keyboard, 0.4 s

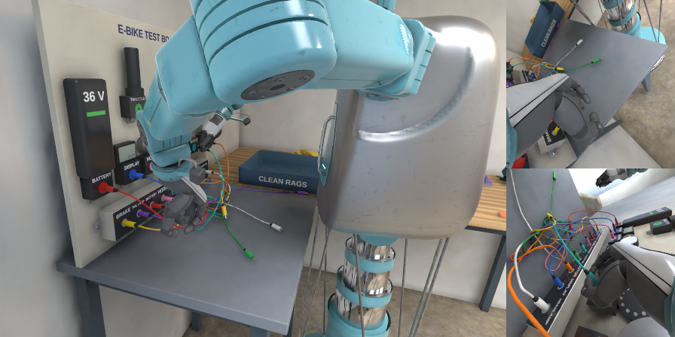R -165 258 998, -40 91 13, -29 0 -96, 0, tips 18 36 105, 19 57 107, 6 46 62. L -131 298 491, -26 94 -22, -40 -31 -86, 13, tips 18 -28 106, 18 -66 108, 6 -44 74. Base. Camera 429, 1 30 95, 100 -4 0

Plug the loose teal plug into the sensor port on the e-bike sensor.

R> a6 f8 w2 i1 q3 j2 x1 L> x1
